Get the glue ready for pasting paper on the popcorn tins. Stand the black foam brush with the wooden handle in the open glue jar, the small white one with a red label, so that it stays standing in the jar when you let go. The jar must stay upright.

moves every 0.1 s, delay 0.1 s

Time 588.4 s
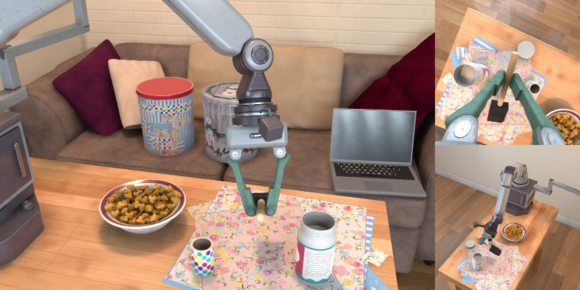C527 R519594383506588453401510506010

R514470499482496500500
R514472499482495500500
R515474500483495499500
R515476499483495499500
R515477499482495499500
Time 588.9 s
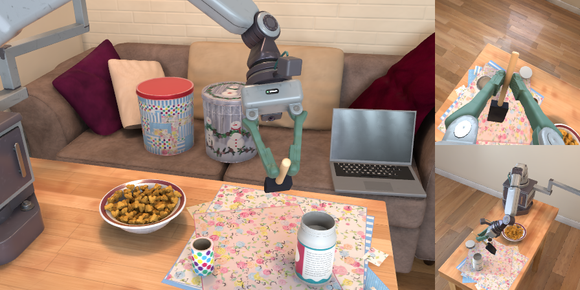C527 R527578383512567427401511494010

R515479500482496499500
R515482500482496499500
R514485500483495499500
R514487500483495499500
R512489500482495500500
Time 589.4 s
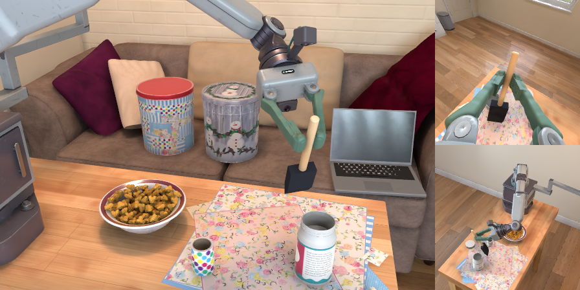C527 R535567383520539410402509482010

R510492501482495500500
R509495501483495499500
R507498500483496499500
R504500500486496499500
R502501500489497499500
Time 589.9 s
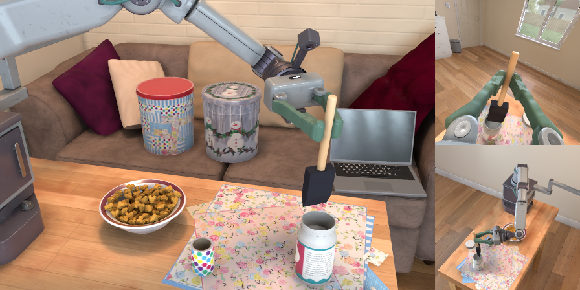C527 R540564383529508404404502472010

R501501500494498500500
R500500500
R499500500500500500500
R500500500
hold
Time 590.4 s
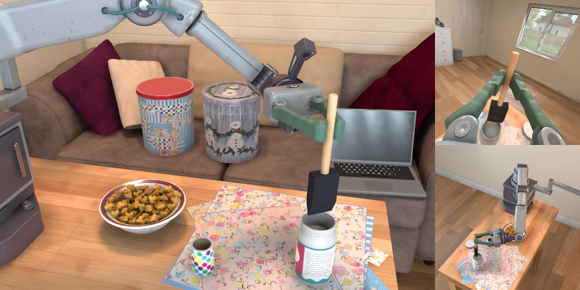C527 R540564383531500405405501469010

hold
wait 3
R500502502
R500505504
R500508504
R500510502
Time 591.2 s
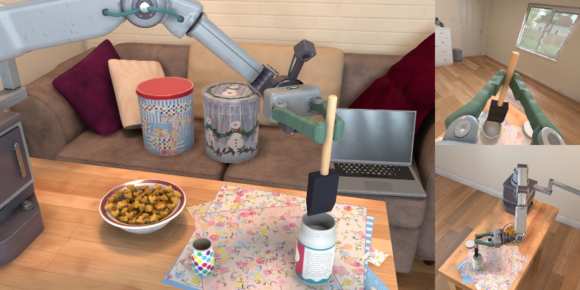C527 R540566384531500405405501469010

R500514501
R500519500
R501522500
R501522500
R500520500
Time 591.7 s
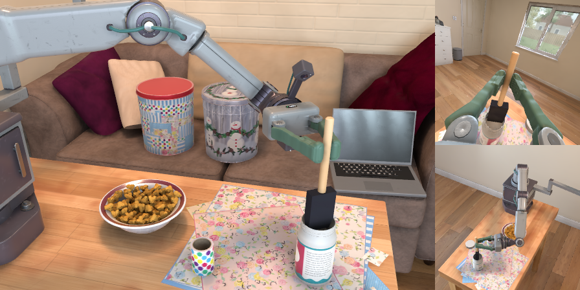C527 R540576385531500405405501469010

R500517500
R500512500
R500506500
R500502500
R500501500
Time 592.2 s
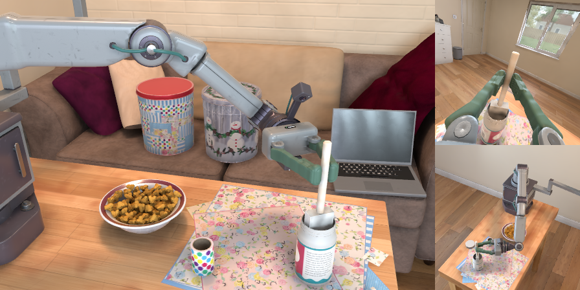C527 R540582385531500405405501469010

hold
hold
R500500500500500500530
hold
hold
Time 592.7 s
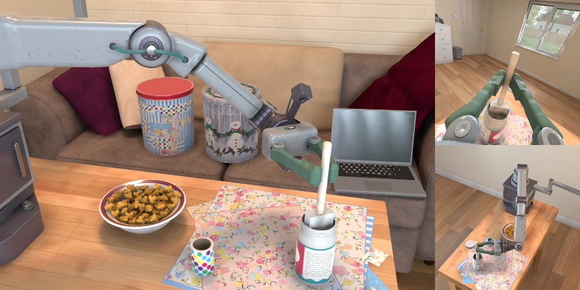C527 R540582385531500405405501469018

hold
R499499502500500500515
R496498511
R493495522
R490489531
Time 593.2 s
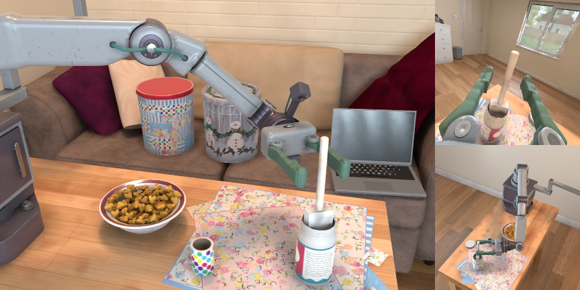C527 R539582388531500405405501469055

R488484537
R489482535
R491481528
R494485519
R497491511
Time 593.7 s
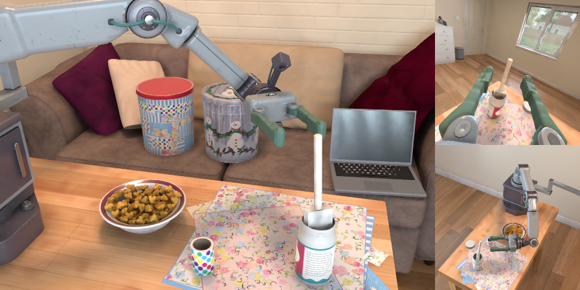C527 R533573405531501405405501469055

R498495504
R499498501
R500500500
hold
hold
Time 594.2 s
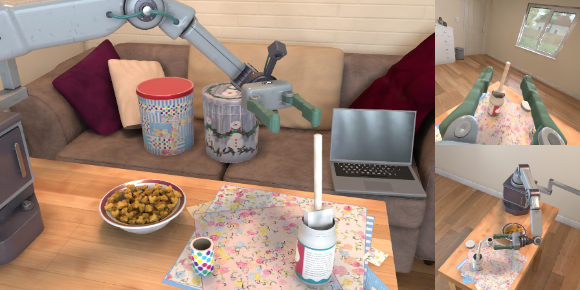C527 R533571407531501405405501469055

hold
hold
hold
hold
hold
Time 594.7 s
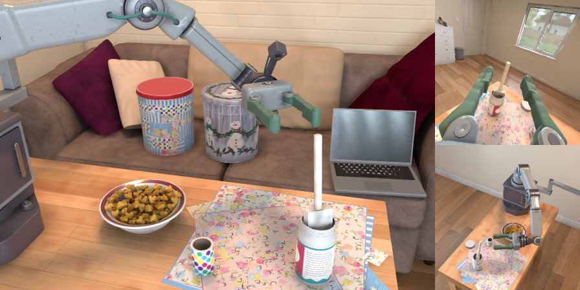C527 R533571407531500405405501469055

hold
hold
hold
hold
hold
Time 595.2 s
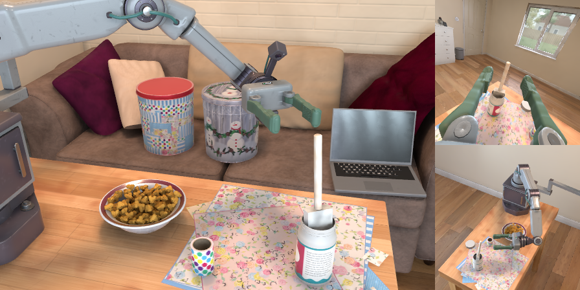C527 R533571407531500405405501469055

hold
hold
hold
hold
hold
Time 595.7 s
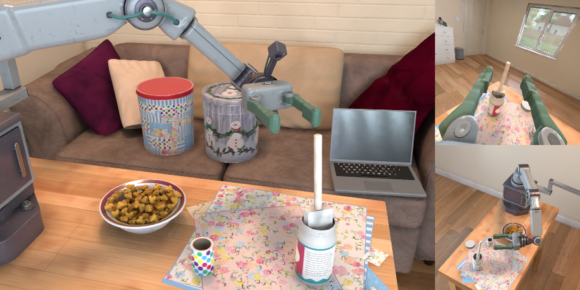C527 R533571407531500405405501469055

done
